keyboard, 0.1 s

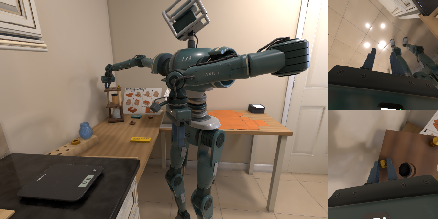R -540 211 1554, -35 81 47, 80 0 60, 19. L 40 265 534, 1 100 0, -30 0 96, 37. Base. Camera 536, -1 28 96, 100 3 0

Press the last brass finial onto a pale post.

R> x19
